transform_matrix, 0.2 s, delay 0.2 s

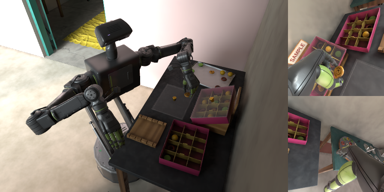R 423 -250 238, 0 0 -100, 100 0 0, 96, tips 15 -12 123, 21 106 124, 4 106 125, -13 107 122, -28 104 102. L 378 283 150, -4 -1 -100, -99 13 3, 23, tips 14 -19 124, 15 -70 126, 7 -44 68, -10 -42 60, -22 -40 55. Base. Camera 985 -504 1053, -58 44 -69, 61 79 -2
right matrix: 0.001 1.000 -0.002 0.423 1.000 -0.001 0.000 -0.250 0.000 -0.002 -1.000 0.238; gripper: 0.096; thumb: 0.015 -0.012 0.123; index: 0.021 0.106 0.124; middle: 0.004 0.106 0.125; ring: -0.013 0.107 0.122; little: -0.028 0.104 0.102
left matrix: -0.131 -0.991 -0.036 0.378 -0.991 0.132 -0.006 0.283 0.011 0.035 -0.999 0.150; gripper: 0.023; thumb: 0.014 -0.019 0.124; index: 0.015 -0.070 0.126; middle: 0.007 -0.044 0.068; ring: -0.010 -0.042 0.060; little: -0.022 -0.040 0.055
base: 0.000 0.000 0.000

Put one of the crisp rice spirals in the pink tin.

right matrix: 0.001 1.000 -0.003 0.424 1.000 -0.001 0.001 -0.250 0.001 -0.003 -1.000 0.237
left matrix: -0.170 -0.984 -0.046 0.427 -0.985 0.171 -0.007 0.198 0.015 0.044 -0.999 0.137; gripper: 0.008; thumb: 0.014 -0.025 0.124; index: 0.016 -0.063 0.125; little: -0.021 -0.040 0.055
